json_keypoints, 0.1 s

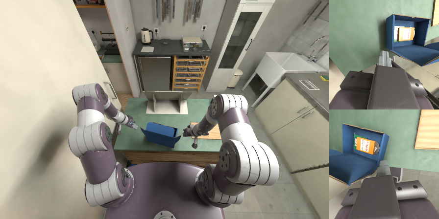R 383 -144 1037, 27 32 -91, 16 -95 -28, 0. L 443 216 1039, 11 -41 -90, -45 -83 33, 0. Base. Head 0 52. Camera 16 1 1794, 62 0 -78, 0 -100 0
{"right": {"points": [350.4, -181.7, 1146.1, 381.7, -134.1, 1040.0, 385.0, -153.0, 1034.4]}, "left": {"points": [429.8, 265.8, 1147.7, 438.6, 208.0, 1042.4, 447.5, 224.6, 1035.9]}, "base": [0.0, 0.0, 0.000], "head": [-0.001, 0.902]}

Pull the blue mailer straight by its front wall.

{"right": {"points": [384.2, -186.7, 1144.3, 402.0, -140.1, 1034.8, 410.0, -157.9, 1030.3]}, "left": {"points": [431.4, 265.7, 1147.0, 440.0, 207.8, 1041.8, 448.9, 224.5, 1035.2]}, "base": [0.0, 0.2, 0.000]}
